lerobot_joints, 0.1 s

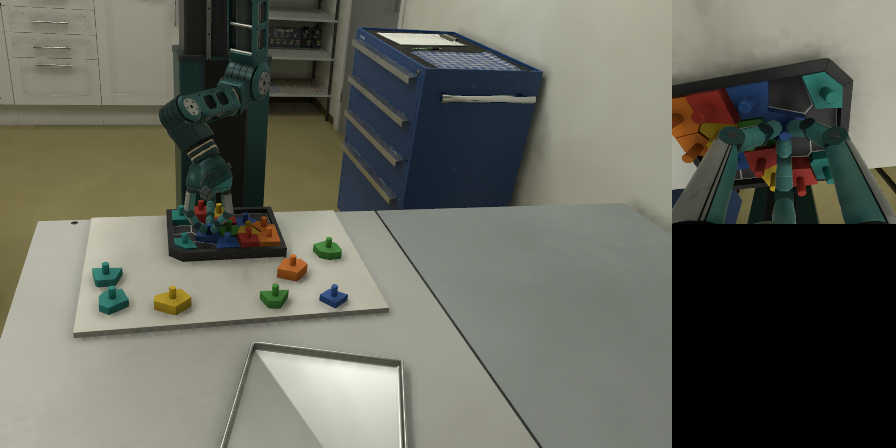R joints 45 -11 104 40 -93 93, 293 -115 57, -1 1 -100, -72 -70 1, 9, tips 0 -12 152, 12 7 152, -11 6 152. Torso joints 735. Base. Camera 1451 -353 691, -81 37 -46, 37 92 10
{"j1.pos": 45.0, "j2.pos": -10.9, "j3.pos": 104.2, "j4.pos": 39.8, "j5.pos": -92.6, "j6.pos": 93.3, "grip.pos": 6, "thumb_x.pos": 0.0, "thumb_y.pos": -12.4, "thumb_z.pos": 152.0, "index_x.pos": 11.6, "index_y.pos": 6.7, "index_z.pos": 151.8, "middle_x.pos": -11.1, "middle_y.pos": 6.4, "middle_z.pos": 152.3, "t1.pos": 735.0, "forward.pos": 0.0, "left.pos": 0.0, "turn_left.pos": 0.0}

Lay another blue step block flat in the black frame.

{"j1.pos": 45.1, "j2.pos": -10.9, "j3.pos": 104.1, "j4.pos": 39.8, "j5.pos": -92.5, "j6.pos": 93.1, "grip.pos": 10, "thumb_x.pos": 0.0, "thumb_y.pos": -14.8, "thumb_z.pos": 152.0, "index_x.pos": 13.4, "index_y.pos": 7.8, "index_z.pos": 151.9, "middle_x.pos": -12.9, "middle_y.pos": 7.6, "middle_z.pos": 152.3, "t1.pos": 735.0, "forward.pos": 0.0, "left.pos": 0.0, "turn_left.pos": 0.0}
